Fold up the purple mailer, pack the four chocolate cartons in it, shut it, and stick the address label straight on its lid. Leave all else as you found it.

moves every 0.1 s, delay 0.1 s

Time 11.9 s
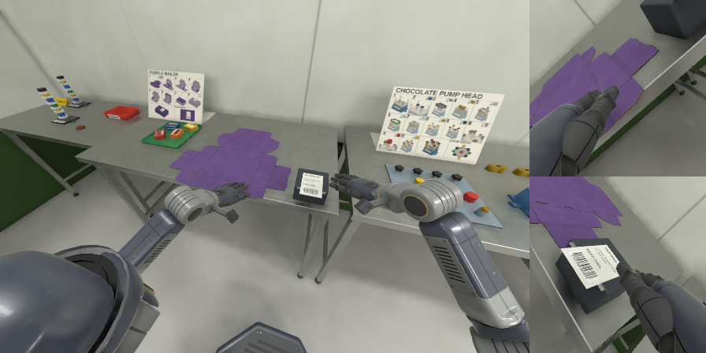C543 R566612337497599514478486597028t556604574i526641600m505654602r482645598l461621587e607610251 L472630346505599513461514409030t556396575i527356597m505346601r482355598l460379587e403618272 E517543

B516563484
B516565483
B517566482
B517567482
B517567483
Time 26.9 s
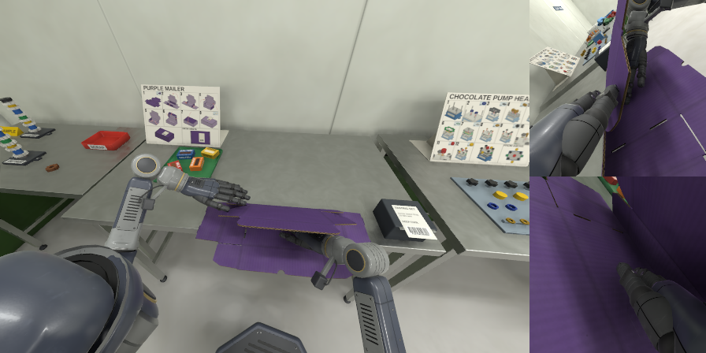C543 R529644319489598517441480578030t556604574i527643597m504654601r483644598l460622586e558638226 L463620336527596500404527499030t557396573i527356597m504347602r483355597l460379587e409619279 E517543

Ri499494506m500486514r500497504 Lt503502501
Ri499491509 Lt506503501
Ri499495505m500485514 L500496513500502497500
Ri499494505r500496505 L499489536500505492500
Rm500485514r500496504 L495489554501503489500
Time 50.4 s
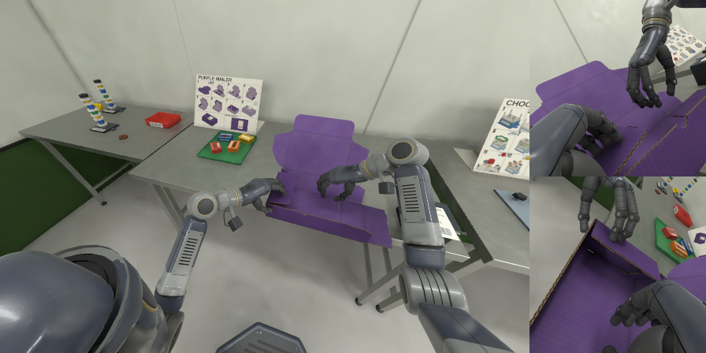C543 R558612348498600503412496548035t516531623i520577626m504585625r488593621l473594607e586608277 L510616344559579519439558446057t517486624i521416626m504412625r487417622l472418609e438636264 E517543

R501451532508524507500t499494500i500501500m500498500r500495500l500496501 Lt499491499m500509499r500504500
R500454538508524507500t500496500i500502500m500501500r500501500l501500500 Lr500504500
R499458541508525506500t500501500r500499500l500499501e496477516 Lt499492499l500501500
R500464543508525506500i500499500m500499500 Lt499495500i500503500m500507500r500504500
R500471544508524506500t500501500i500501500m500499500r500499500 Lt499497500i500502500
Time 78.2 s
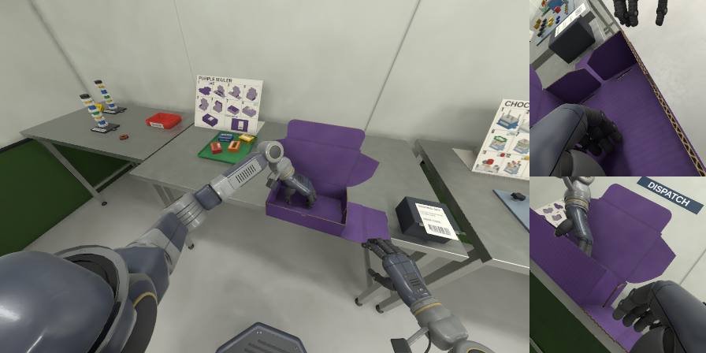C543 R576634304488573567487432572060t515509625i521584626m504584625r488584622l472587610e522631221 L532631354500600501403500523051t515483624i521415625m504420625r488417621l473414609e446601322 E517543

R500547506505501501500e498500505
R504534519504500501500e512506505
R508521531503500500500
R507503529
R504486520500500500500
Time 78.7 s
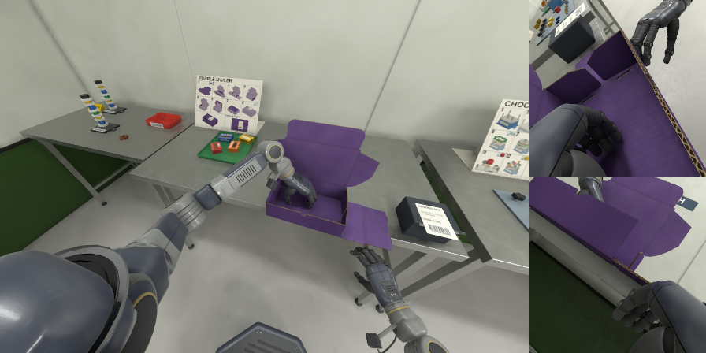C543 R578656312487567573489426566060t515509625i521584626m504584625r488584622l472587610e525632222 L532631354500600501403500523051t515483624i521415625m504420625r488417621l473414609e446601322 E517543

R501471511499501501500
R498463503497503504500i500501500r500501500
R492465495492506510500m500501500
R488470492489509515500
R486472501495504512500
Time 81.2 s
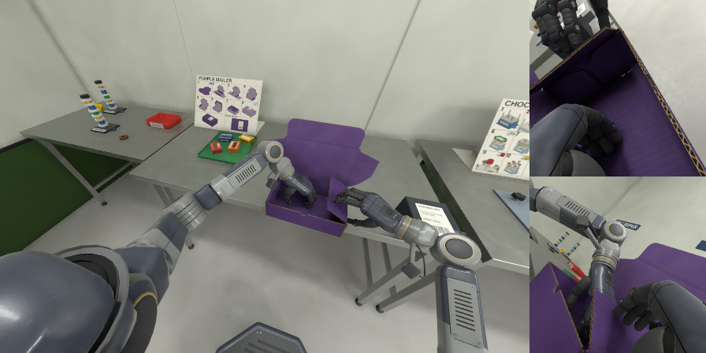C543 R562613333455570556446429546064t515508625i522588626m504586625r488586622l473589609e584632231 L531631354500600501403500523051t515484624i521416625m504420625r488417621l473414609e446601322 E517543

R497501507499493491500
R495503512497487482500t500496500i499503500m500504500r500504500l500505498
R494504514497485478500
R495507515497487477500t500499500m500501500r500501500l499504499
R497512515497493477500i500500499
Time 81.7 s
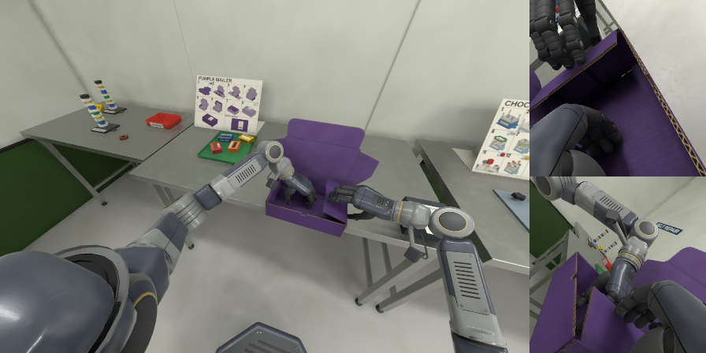C543 R561615337465582545422448535071t515504625i521591626m504590625r488590622l473589609e596624240 L531631354500600501403500523051t515484624i521416625m504420625r488417621l473414609e446601322 E517543

R498515514497499478500t500503500i500498500m500497500r500497500l499500500e516480517
R500516512499502482500i500496500
R502515510502502487500t500503500i500497500m500499500r500495500l500496500
R503512508502501492500t500507500i500496500m500499500r500496500l500497500
R503510505500501494500t500506500
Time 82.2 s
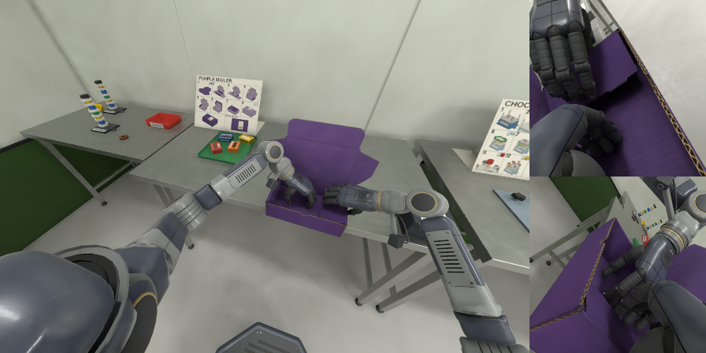C543 R562623344493590543409477534066t515507625i521590625m504588625r488586622l473587609e604615248 L531631354500600501403500523051t515484624i521416625m504420625r488417621l473414609e446601322 E517543

R503508504499501495500t500506500i500495501m500497500r500497500l500498500
R503507503499501495500t500505500i500494501m500496500r500496500l500497500
R503506502498500496500i500494500m500496500r500496500l500496500
R502506501498500496500t500504500i500494500m500497500r500496500l500497500
R502505501498500496500t500504499i500494499m500497499r500497500l500497500
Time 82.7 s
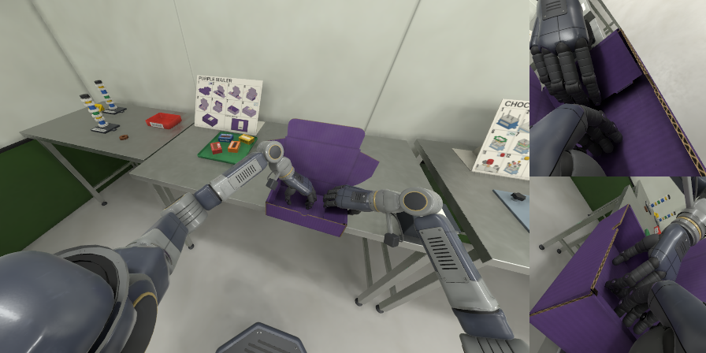C543 R564627345501591541408485535054t515515625i521586626m504583625r488581622l473582609e604614250 L532631354500600501403500523051t515484624i521416625m504420625r488417621l473414609e446601322 E517543

R503504501498500497500t500504500i499494500m500496500r500496500l500497500
R503503501498501498500t500504500i499493500m500496500r500496500l500496500
R503503501t500503500i499493500m500496500r500496500
R503503501499501499500t500504500i500493500m500496500r500496500l500496500
R503502501499501499500t500504499i500493500m500496500r500497500l500497500
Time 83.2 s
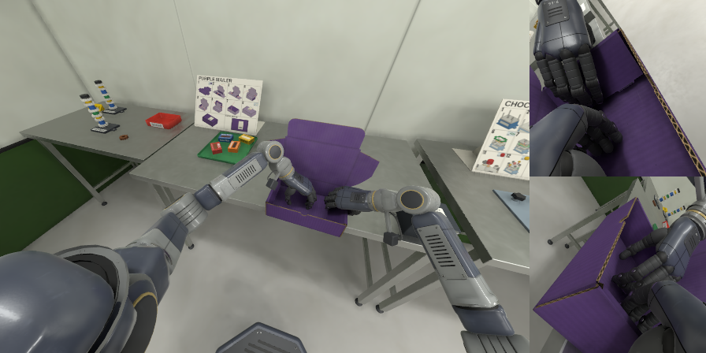C543 R566628345505592539407490536044t515521624i521581625m504579625r488575622l472578609e605613251 L532631354500600501403500523051t515484624i521416625m504420625r488417621l473414609e446601322 E517543

R503502501499501499500t500504499m500496500r500497500l500496500
R503502501498501500500t500503499i500493499m500496499r500497500l500497500
R503501501t500503499m500496499r500497500l500497500
R503501501499501499500t500503499i500494499r500497500l500497500
R503501501499501499500t500504500i499494500m500497500r500498499
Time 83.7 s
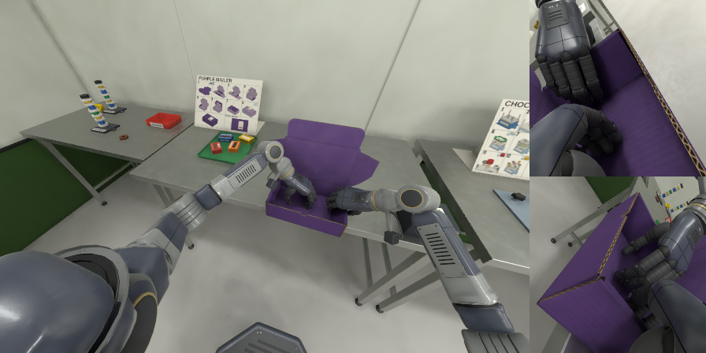C543 R567629345506593536408492537033t516526623i521575625m504574625r488571622l472573609e605612251 L532631354500600501403500523051t515484624i521416625m504420625r488417621l473414609e446601322 E517543

R502501501t500505500i499494500m500497500r500498499
R502500501499501500500t500505499i499494499m500497500r500498499l500499500
R503500501499501499500t500507499i500493499m500495500r500499500l500497500
R503501501499501499500t500507498i500492498m500494499
Rt500507498i500491498r500498500
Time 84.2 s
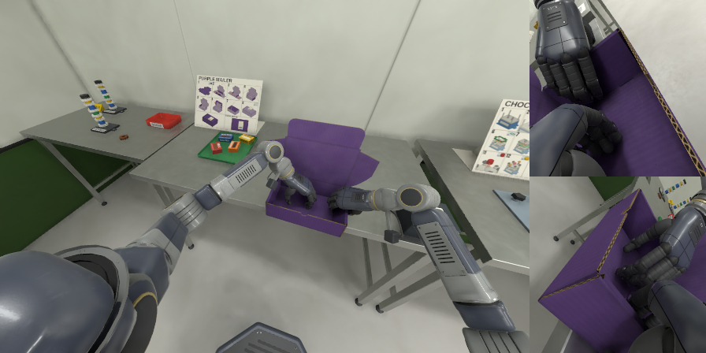C543 R568630345508593535408494538025t516532623i521572625m504571625r488570621l472569609e606612252 L532631354500600501403500523051t515483624i521416625m504420625r488417621l473414609e446601322 E517543

R502501501499501500500t500508498i499490498m500494499l500498500
Rt501509498m500494499r500498500
R503501500501500504500t501510497i499490498r500497499
R504501500503500508500t501512496i500489498m500493498l500499500
R504501500505501509500t501513496i500488498m500492498
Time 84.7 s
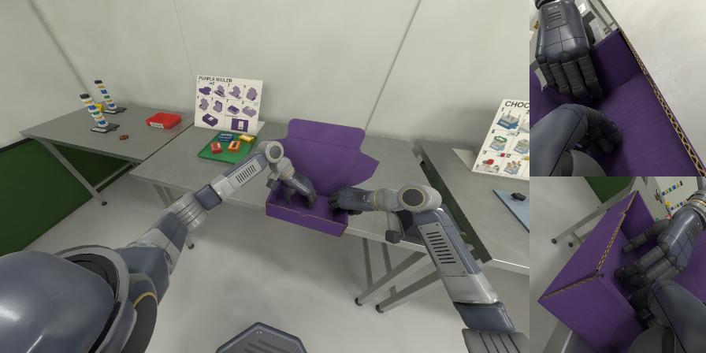C543 R568630345504594535408490538023t516533623i521571625m504570625r488569621l472567609e606612251 L532631354500600501403500523051t515483624i521415625m504420625r488417621l473414609e447601322 E517543

R504500500505501510500t502514496
R504500500505501510500i499487497m500491498l501498500
R504500500505501510500t503516495i499486496m500490497r500496499
R504500500505501511500t503517494e494510489
R503500500505501511500t503518494i499487497m500490497l500496499
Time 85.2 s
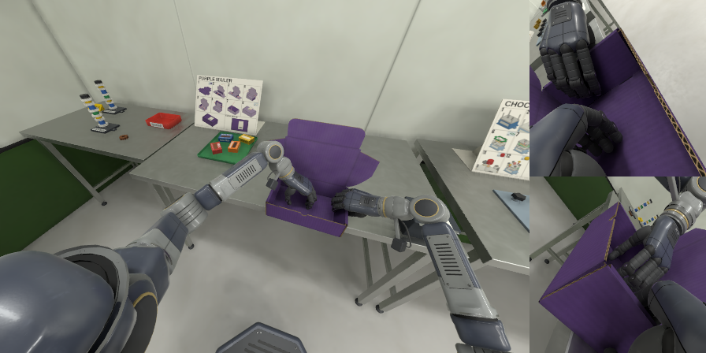C543 R569630344488590543412471537018t515535622i521567625m504568626r488569621l472569610e602618246 L532631354500600501403500523051t515483624i521416625m504420625r488417621l473414609e446601322 E517543

Rt503518493r500495499l500495499
R501499501t504518493
Rt504519493
Rt504520492i500492497m500493497r501495499
Ri500491497
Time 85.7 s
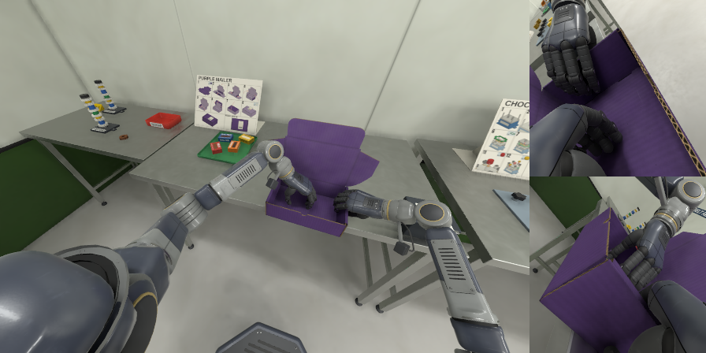C543 R569630344482587545414464536012t515537622i520563625m504565625r487568621l473571609e600620244 L531631354500600501403500523051t515483624i521416625m504420625r488417621l473414609e446601322 E517543

Rt504521491
Rt504522491i500491497r500495499l499494499
Rt504523490m500493497
R499499502497501496500i499491497
R498499503493501488500r500494498l499493499
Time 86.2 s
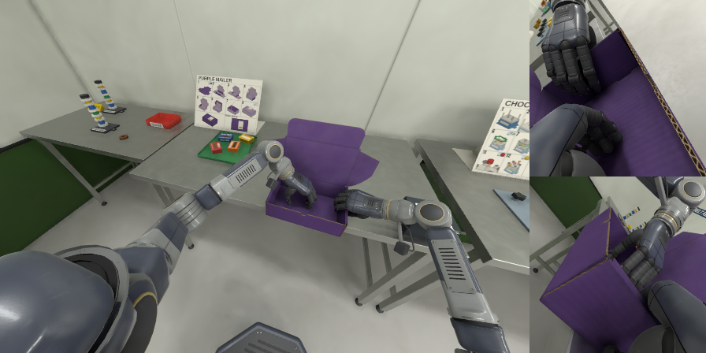C543 R569630344483588545413466536010t515537622i521562624m504564625r488567621l472571609e600620244 L531631354500600501403500523051t515484624i521416625m504420625r488417621l473414609e446601322 E517543

R496499503490501483500t504525489i499488496m501490496
R496499503489501483500l499495500
R498500502494501492500i500487496r500497500
R500501501501501503500t503527487m500491497l501499500
R501501500504500508500l501498500
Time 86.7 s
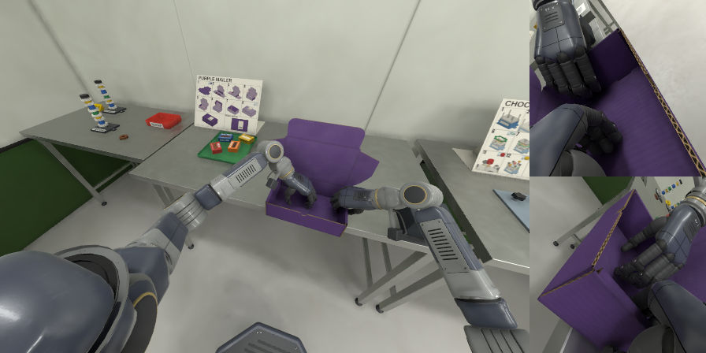C543 R569629345504595532408490539009t517537622i521561624m504562624r488563620l472564609e606611252 L531631354500600501403500523051t515484624i521416625m504420625r488417621l473414609e446601322 E517543

R501501500505500510500t503527487r500497499
R500500500505501510500t503526488m500493498r500498500
R500500500505501510500
R500500500506501510500l500495499e493510488
R500500500506501510500m501492497r501496499
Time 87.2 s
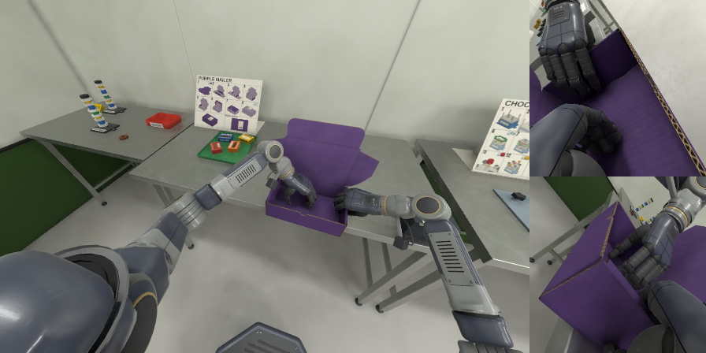C543 R569630344488591541412471537005t516539622i521558624m504560624r487564621l472568610e602617247 L531631354500600501403500523051t515484624i521416625m504420625r488417621l473414609e446601322 E517543

R500500500504501508500r501495498
Ri500492497l500493499
Rm500494497
Rr500496499l500493499
R500500501503502503500t504525488i499494498l500495500
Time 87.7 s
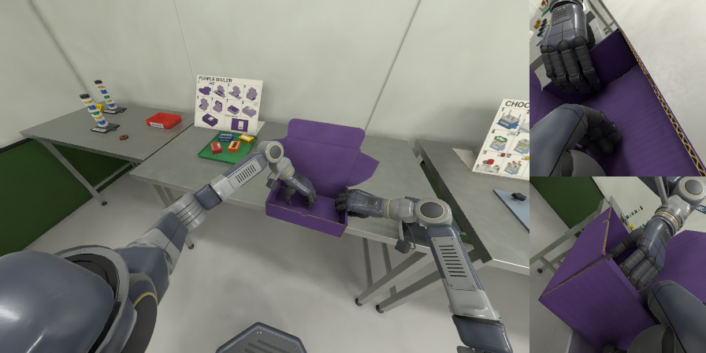C543 R569630344483589543413466536005t516538623i521557624m504559625r488563621l472569609e601618245 L532631354500600501403500523051t515483624i521416625m504420625r488417621l473414609e446601322 E517543

R498500500505503494500t503522491i499496499m500495498r500497499
R496500499509504482500t503519492i499497499r500496499
R494500499510504476500t502517494i500497499m500495498l500494499
R494501499510504475500t502515494l500495499
R495504499510503480500t501514495l500496499
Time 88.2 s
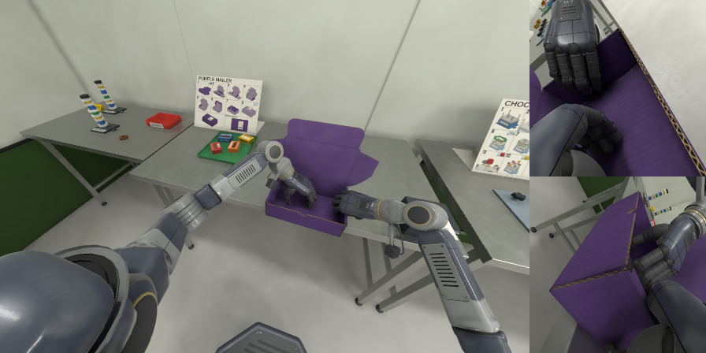C543 R569630344511585552408489538005t517540622i521559624m504561625r488563622l472565609e601619243 L531631354500600501403500523051t515484624i521416625m504420625r488417621l473414609e446601322 E517543

R496509499510502487500r500496498l501499500
R497512499509500493500t501513495i500496499
R497514500507500496500r500497499
R498515500505499496500i499493498r500499500
Rt501513495m500496498
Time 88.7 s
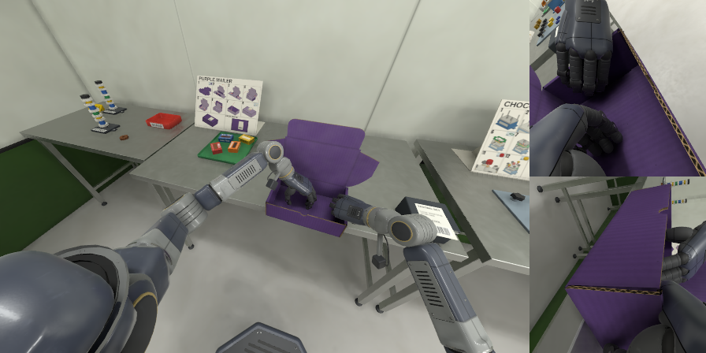C543 R569630344527573563409499541005t516539623i521559624m504560625r487561621l473563609e597624238 L532631355500600501403500523051t515483624i521416625m504420625r488417621l473414609e447602322 E517543

hold
hold
L488499499e490500499
L479481498e483495501
L478465495500498499500t500503500i500500501m501500500e481492501
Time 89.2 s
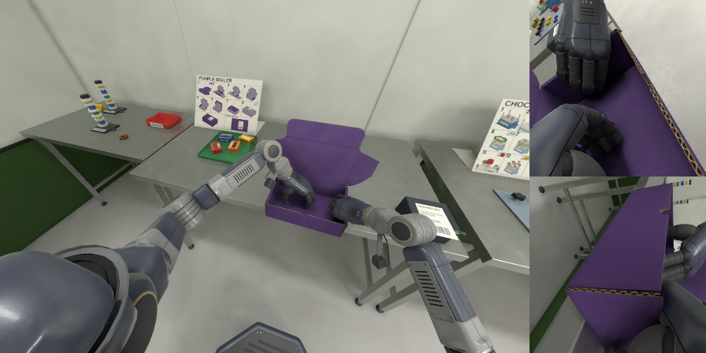C543 R569630344527573562408499540005t515539623i520558624m504560625r487561621l473563609e597623238 L528630354499600500403499523054t515487625i521417625m503417625r488417621l473414609e445601322 E517543

L480458491500494497500t500502500i500499500e480493499
L479459485499486495500
L478460481499479493500t499500500i500501500m500501500r500501500l500501500
L483460483500475492500t500499500
L491456489500474492500t500496500i500504500m500504500r500504500l500504500
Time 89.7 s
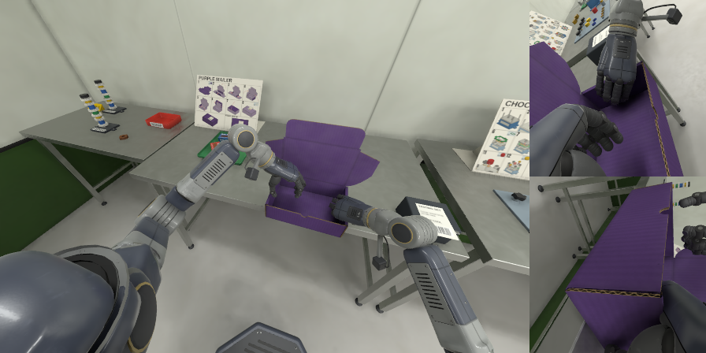C543 R569630344527572564408499539005t514539623i520558624m504560625r487561621l473563609e597624237 L517607346508600501400508498056t515489625i521417625m504418625r488417621l473415609e432601319 E517543

L502449497500475494500t500495500i500502500m500501500l500504500e495480510
L512442504501475496500t501486498i499507499m500504499r500506500l500506500e507461523
L521438509501474497500t500496500i500505500m500505500r500505500e520451528
R500514501 L527438512501474497500t500497500i500505500r500505500l500504500e530444527
L529444515501474497500t499499501i500504501m500504501r500505500l500504500e533444521
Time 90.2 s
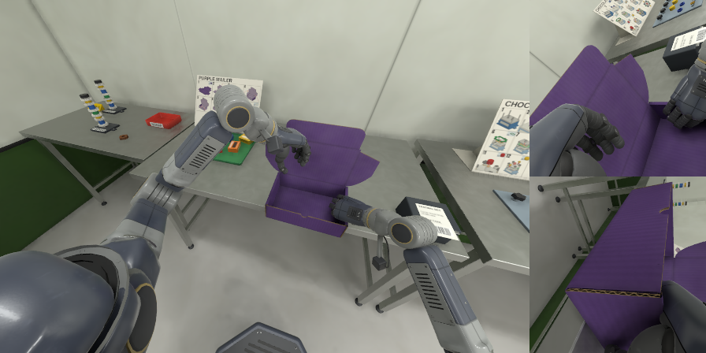C543 R569630344527572564408499539005t514539623i520558624m504560625r487561621l473563609e597624236 L522577348515598510414518452041t515479624i521424625m504423625r488424621l473421609e433587326 E517543

L529452517501474497500t500497500i500505500m500505500r500505500l500504500
L527464521501474497500t500496500m500505500l499504500
L526475524501473498500t501491498i500505499m500503499
L525482529500473499500t500499500i500501500m500502500
L525487531500474499500t500493498i500505499m500502499l500501500
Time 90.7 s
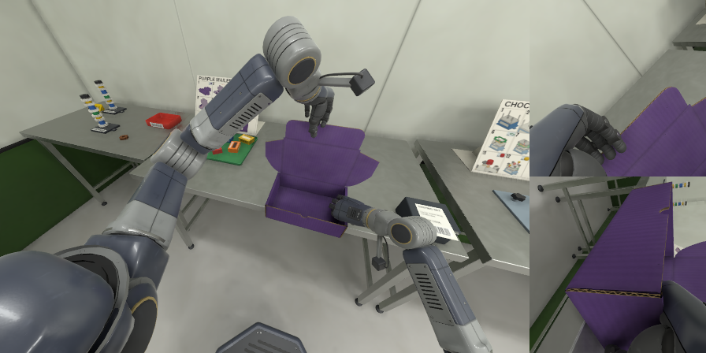C543 R569631344527572564408499539005t514539623i520558624m504560625r487561621l473563609e597624236 L537555359512598518449522417029t516474624i521431625m504429625r488429621l472427609e453561333 E517543

L521493528500479499500t499503501i500499500m500501500
L515498522500485499500e522484494
L507500513501492500500e511491496
L501501504501497500500
hold
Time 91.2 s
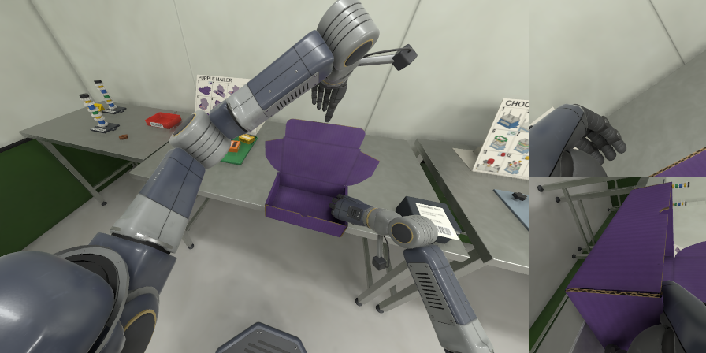C543 R569630344526572564408499539005t514539623i520558624m504560625r487561621l473563609e597624237 L545551371507597521476523406030t515476624i521430625m504430625r488429621l472427609e468549330 E517543

hold
L500501501
hold
L499508498t500496500i500504500m500504500r500505500l500504500
L497520494501499499500
L496526494502498499500t500495500m500504500l500505500
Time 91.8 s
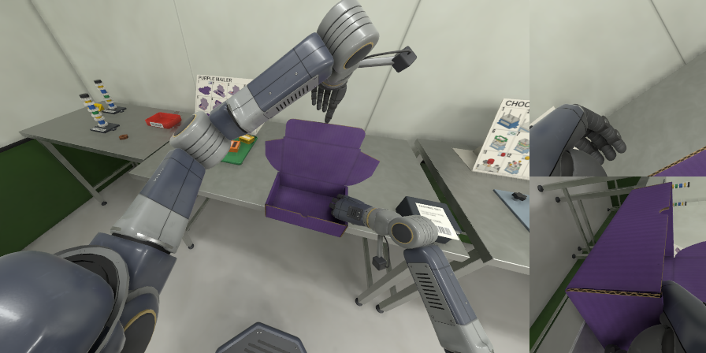C543 R569630344526572564408499539005t514539623i520558624m504560625r487561621l473563609e597624237 L545553370508597522476523406029t515475625i521431625m504431625r488430621l472428609e468550330 E517543

L498522497t500499500m500500501r500503500l500504500
L500517499501500500500t501494499i500502500m500501500r500504500l500505500
L500514500501500500500t500497500m500503500r500503500
L499511500501500500500t500496500i500504500m500505500r500504500l500504500
L500507500502500499500t500498500i500504500m500505500
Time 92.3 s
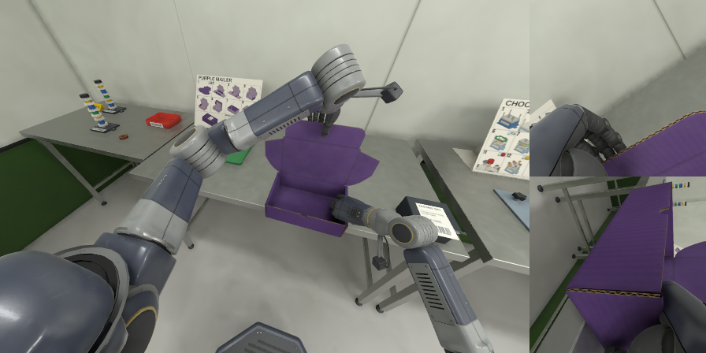C543 R569630344526572564408499539005t514539623i520558624m504560625r487561621l473563609e597624237 L544564368508597525478526406018t515468624i521435625m504435625r488437621l472436609e465558332 E517543

L500504500t500498500i500504500
L500502500t500498500i500501500m500501500
L500501501t501491497i500503499m500502499
Lt500498500i500501500m500501500r500505500l500504500
Lt500493498i500504499m500503499l500505500
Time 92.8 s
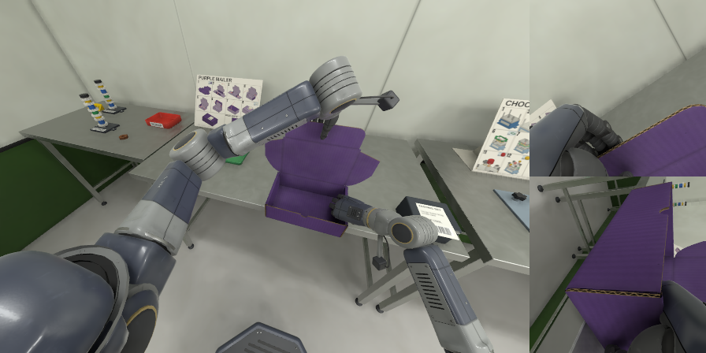C543 R569630344526572564408499539005t514539623i520558624m504560625r487561621l473563609e597624237 L544566368509596526479528406010t515465624i521440625m504440625r488440621l472438609e464560332 E517543

Lt499505502i500502501m500504501l500504500
Li500503501r500505500l500499500
Lt500504501i500502501m500504501r499500500
Li500505500m500506500r500499500
Li500506500
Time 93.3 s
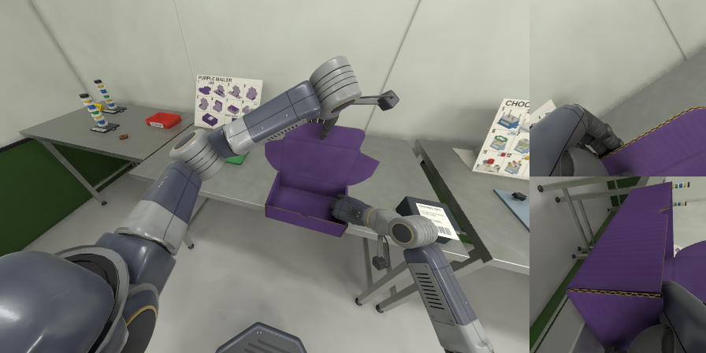C543 R569630344526572564408499539005t514539623i520558624m504560625r487561621l473563609e597624237 L544565368509596526478528406007t515466625i521443626m504445626r488446622l472440610e464560332 E517543

Lt500494499i500503499m500501499r500501500l500501500
Lt501484496i499506497m500502498r500502499l500502499
Lt502477492i499509495m500505497r500503499
Lt502478491i499510495m500508496r500503499l501502500
Lm501509496
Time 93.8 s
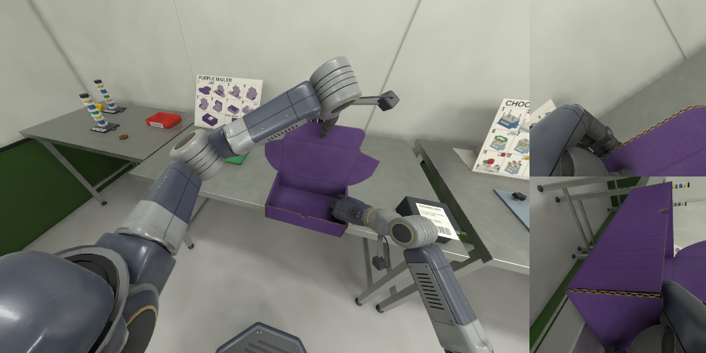C543 R569630344526572564408499539005t514539622i520558624m504560625r487561621l473563609e597624237 L544566368509596526478528406000t515462624i520449624m504447625r487445621l472441609e464560332 E517543

Li500510496r501504499
L500500500502500500500t503480492l500502499
L498501497511499497500e489505502
Re495503493 L497503493521499493500
Re497506494 L496505489525500491500e479515501
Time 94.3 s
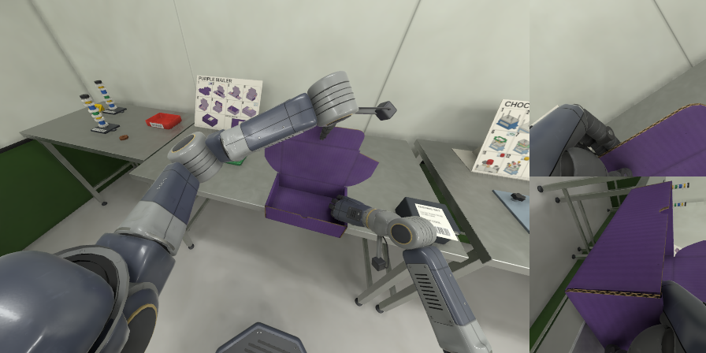C543 R568631344526572564408499539005t514539622i520558624m504560625r487561621l473563609e596625236 L543567368512592537480539410000t515462624i522449624m505448626r488445622l473441609e462562332 E517543

L496507488526500491500e482515500
L496508488526499491500e487515499
L496510488526499491500e489515499
L497512489526499491500
L497514491526499491500
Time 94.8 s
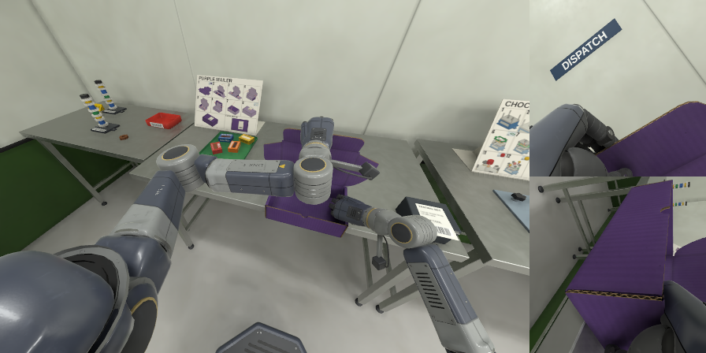C543 R569630344526573563408499539005t514539623i520558624m504560625r487562621l473563609e598623237 L542568362526560576489580440000t515462624i522449625m505448626r488445622l473439609e452569332 E517543

L498519493526499491500e501518497
L499525495525499491500e505518497
L500530499518499493500e506518497
L502532504511499496500i498511495m499509495r500505498
R500513500504499498500 L504529510
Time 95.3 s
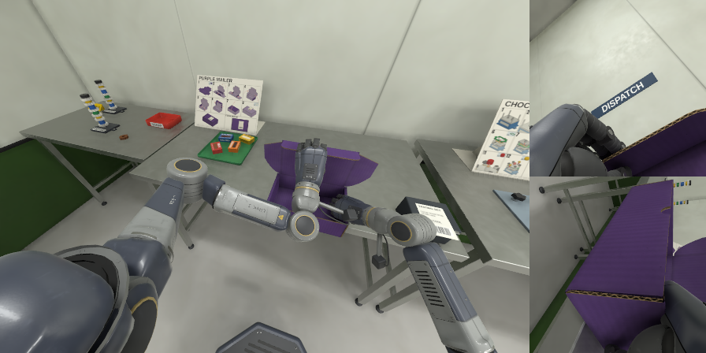C543 R569631344527574562408499540005t515539623i520558624m504560625r487562621l473563609e598623238 L541576359532520593503598479000t515460624i522448625m505446626r488445622l473442609e452578331 E517543

L504525512t502486495i498508496m500508496r500503499
L503521510t501495498i500504498m501506498r501502499
L502516507494500502500t501502500i501502499m502504498r501502499l500498500
L501512504493500502500t500504501i501503499m501504498r501502498l500496500
L501507502492500502500t500502500m501507497l500497500
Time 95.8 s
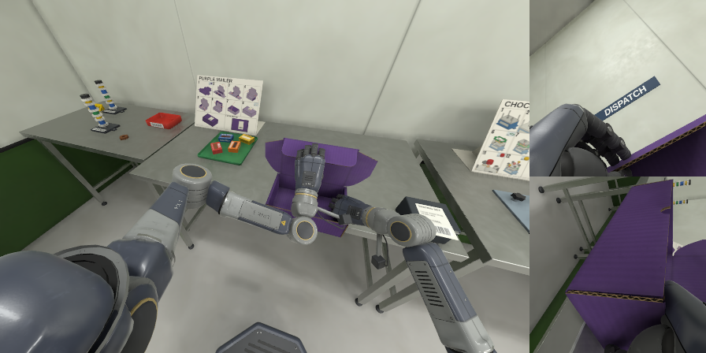C543 R569631344527574562408499540005t515539623i520558624m504560625r487562621l473563609e598623238 L542582362532516594504598482009t515462624i523440627m505437629r488438624l473442608e454582330 E517543

L499497497489500503500t500501500i499504498m501506497r500503498l500497500
L497486492486499505500t500503499i499501498m501503497r500500499l500496500e496488503
L497478491483499506500t500509500i499494498m500496498r500495499l500492500e496484504
L497474491482500506500t500506500i499495498m499498497r500496499l500497501e498484503
L496473487484500505500t500507500i499491499m498494498r500494499l500494501e501486503
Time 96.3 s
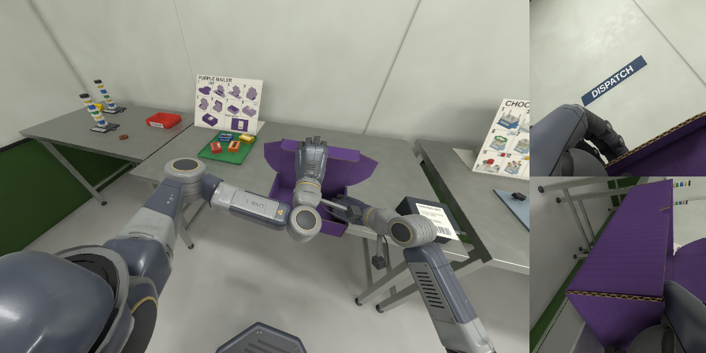C543 R569630344526573563408499540005t514539623i520558624m504560625r487562621l473563609e598623237 L540575358529539587497592460018t515470624i522438625m506436626r488436622l473434609e452578331 E517543

L494474482486500505500t500503500i499495500m499497499r500496500e507486502
L492481474487500505500i500497501m499497501e510489502
L491489470489500504500e513493501
L494496481493500502500
L498499493
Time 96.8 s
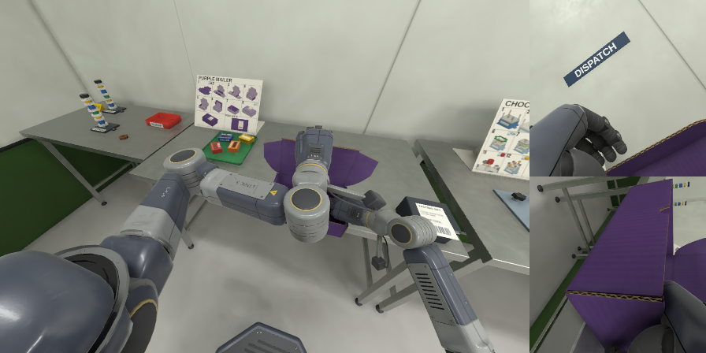C543 R569630344527572564408499539005t514539623i520558624m504560625r487562621l473563609e597624237 L536566345526561575489579440027t515474624i521432625m504432625r488431622l473430610e455572332 E517543

hold
hold
hold
hold
R501506500501497498500 L486507501499501500500t500503500i500497500m500497500r500498500l500497500
R500499500502495498500 L472515502498504499500t500505500i500495500m500495500r500495500l500495500
